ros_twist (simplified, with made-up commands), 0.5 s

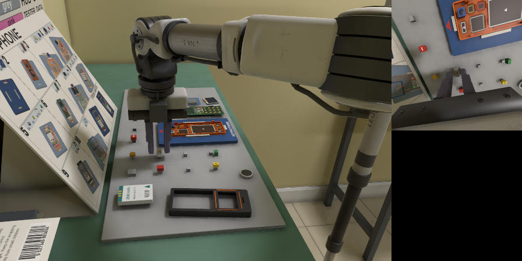R 691 -52 36, 0 0 -100, -100 1 0, 21. Camera 702 520 381, -13 -87 -47, -99 14 3

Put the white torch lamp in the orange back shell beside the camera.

twist: {linear: {x: -0.001, y: -0.001, z: -0.006}, angular: {x: 0.00, y: 0.00, z: 0.02}}
gripper: {position: 0.008}
